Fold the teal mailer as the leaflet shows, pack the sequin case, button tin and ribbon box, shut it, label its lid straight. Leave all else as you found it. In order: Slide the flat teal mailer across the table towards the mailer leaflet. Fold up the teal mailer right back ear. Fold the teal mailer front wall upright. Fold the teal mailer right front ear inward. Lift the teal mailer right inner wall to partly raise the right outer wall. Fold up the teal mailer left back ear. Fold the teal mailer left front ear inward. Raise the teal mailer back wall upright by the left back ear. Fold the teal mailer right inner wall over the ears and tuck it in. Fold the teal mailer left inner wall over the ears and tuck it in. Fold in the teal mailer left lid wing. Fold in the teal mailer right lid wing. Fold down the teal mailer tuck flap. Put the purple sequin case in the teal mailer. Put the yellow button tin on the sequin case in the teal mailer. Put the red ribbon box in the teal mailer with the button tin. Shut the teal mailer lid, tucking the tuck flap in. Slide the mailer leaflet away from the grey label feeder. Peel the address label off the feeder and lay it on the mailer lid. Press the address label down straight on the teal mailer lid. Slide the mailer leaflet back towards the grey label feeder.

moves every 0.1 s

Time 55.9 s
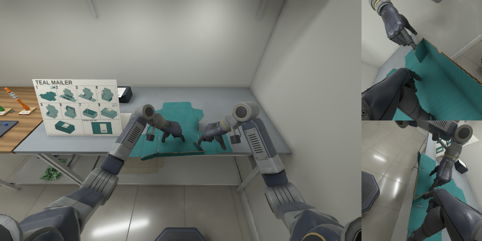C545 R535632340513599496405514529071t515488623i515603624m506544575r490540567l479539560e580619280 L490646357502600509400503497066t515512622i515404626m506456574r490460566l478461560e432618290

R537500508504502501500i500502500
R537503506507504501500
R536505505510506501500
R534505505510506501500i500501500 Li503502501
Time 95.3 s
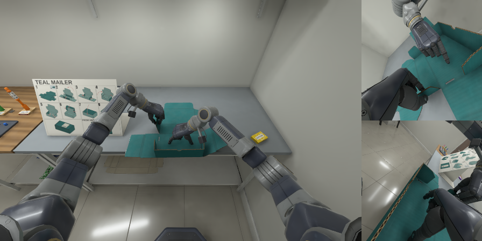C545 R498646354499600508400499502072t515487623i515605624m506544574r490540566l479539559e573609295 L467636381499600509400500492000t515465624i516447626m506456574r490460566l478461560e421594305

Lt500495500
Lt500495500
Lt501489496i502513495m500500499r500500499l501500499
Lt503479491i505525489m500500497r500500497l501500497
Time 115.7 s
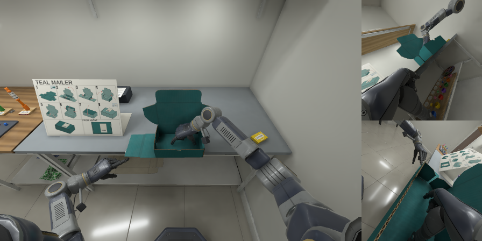C545 R502646354500600508400500503074t515486622i515606623m506543574r490540566l478539559e576609294 L424663329546574549440567457072t515512623i515395624m506457574r490460566l479461560e431635239

L503500504
Rt500506502i501499500 L500500500501500500500
hold
Rt500506502 L500500500
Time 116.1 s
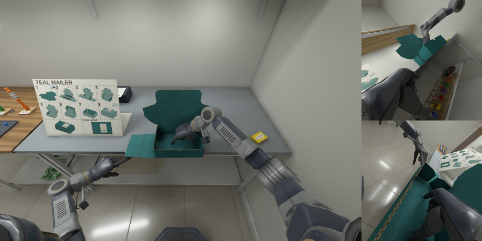C545 R502646354500600508400500503073t515487623i515607623m506543574r490540566l478539559e576609294 L425663330546573550440567457072t515512623i515395624m506457574r490460566l479461560e432635240

Rt500507502i501498501
Ri501497501
Ri501496501
Ri501494502
Ri501493502
Rt500508502i501491503
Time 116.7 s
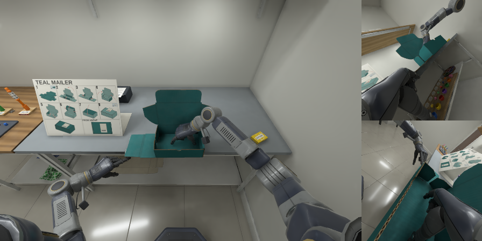C545 R502646354500600508400499503074t515486622i515606623m506543574r490540566l478539559e576609294 L425663330546573550440567457072t515512623i515395624m506457574r490460566l479461560e432635240

Ri501490503 L500489502500501500500t500493501i500505501
R501513499t500509503i501488504 L501468504500503500500
Rt500510503i501487504 L503457505500505500500t500492501i500505501
R502514499i501486504 L506459506500506500500i500507501
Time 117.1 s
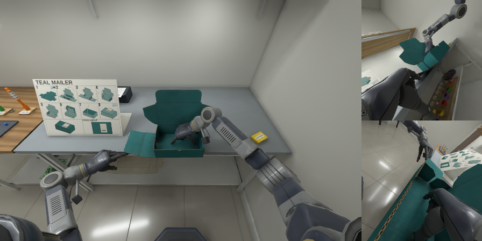C545 R501646354499600508400499503074t515485622i515605624m506543574r490540566l478539559e576609294 L426650331548574547437567460061t515505624i515402625m506457574r490460566l479461560e429635240

Rt500511503i502487503 L510463509500507500500i500506500
Ri502487503 L515465512500508500500
Rt500512503 L520466515500510500500i500502499
L524468517500512499500t500500499i500504500
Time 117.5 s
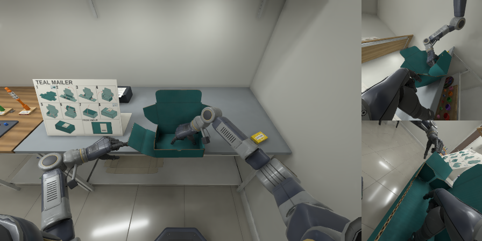C545 R502646354499600508400499503074t515485622i515604624m506543574r490540566l478539559e576609294 L432636336553574541433567468055t515503625i515409625m506457574r490460566l479461560e420632245

Rt500512503 L529472517500513499500t500496500i500505500
Rt500511503 L534477518500513500500t500495500i500505500e479487524
Rt500510502 L539482518500513500500t500495500i500504500e483487526
Rt500509502 L541487518500512500500t500496500i500505500e490489528
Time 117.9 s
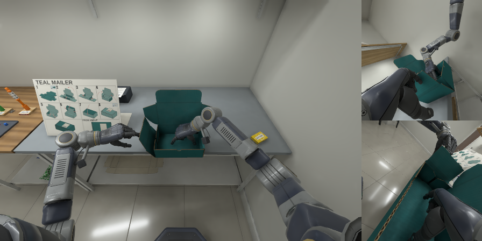C545 R502646354499600508400499503074t515485622i515605624m506543574r490540566l478539559e576609294 L448625344561574528427567484045t515497624i516417626m506457574r490460566l479461560e411626256

L542492518500510500500t499496500i499505500e496490528
Rt500507501 L542497517500509501500t499495500i499505500e499491527
L538503514500508504500t500496500i500505500e501491525
R502515498t499507501 L532509511500506508500t500496500i500505500e501492521
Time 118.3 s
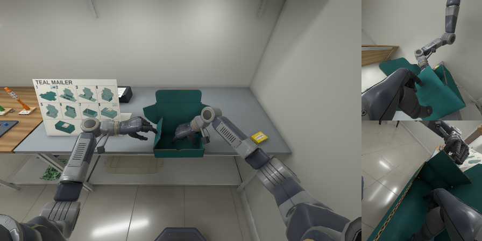C545 R502646354499600508400499503074t515485622i516605624m506543574r490540566l478539559e576609294 L465624350561577519423563494036t515492624i515426625m506457574r490460566l479461560e410622268

L524512507499503511500t501496500i500505500
Rt499508502 L515513504499502511500t500496500i499504500
L510512503500501511500t500495500i499504500
L508512503500500512500t500495500i500504500
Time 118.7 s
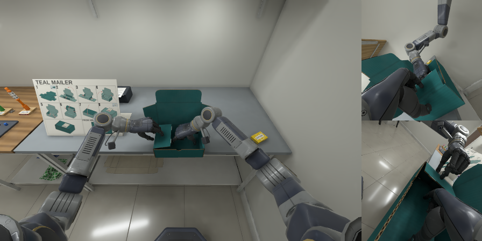C545 R502646354499600508400499503074t515485621i515605624m506543574r490540566l478539559e576609294 L471629351548586517413549496028t515487624i515431625m506457574r490460566l479461560e409619274

L507511503499500513500t500495500i500505500
L505510502499500514500t500495500i500502500
L504509501499500516500t500499500
Rt500508502 L505509500499500516500t501492499i501506498m500500499r500500499l500500499
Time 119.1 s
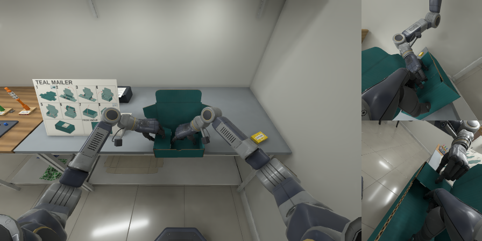C545 R502646354499600508400499503074t515485622i515605624m506543574r490540566l478539559e576609294 L472633352531594515405532495024t515484625i515434625m506457574r490460566l479461560e408615278

L504509500500500515500t501493499m500500498r500500498l500499498e495487512
L503509500499500514500i501505499
L503508500499500513500m500500498r500499498
L503508500499500513500i500502500l500500499
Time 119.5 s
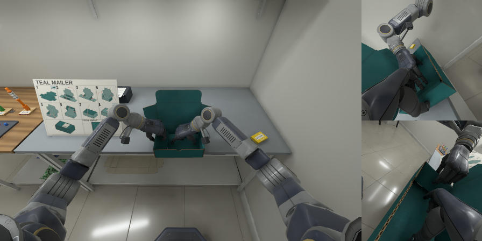C545 R502647354499600508400499503074t515485622i515605624m506543574r490540566l478539559e576609294 L473636352508599515400508495018t515481624i516439624m506457571r490459564l478460558e406610283

Rt500507501 L502509500499501514500
L502509499498501516500t501492499i500503500m500500499r500500499
L500508500499500516500t501491499i501504500l501500499
Rt500508502 L499506500499500514500t501490499i501506499m500500499r500500499
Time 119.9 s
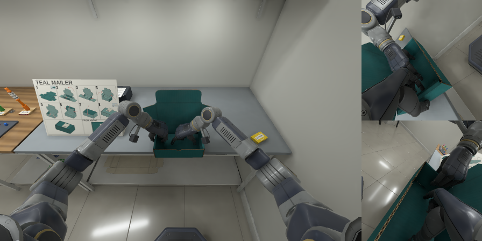C545 R501646354499600508400499503074t515485621i515605624m506543574r490540566l478539559e575609294 L472638352485598514401485496014t515478624i516441624m506457570r490459563l479461557e407605290

L498504499499500510500t501490499i501507499m500500499r500500499
L498503500t501489498i501507498r500500499l500500499
L497502499t501489498i501509498m500499499r500500499
L496502499t501487497i501511496m500499499r499499499l500499499
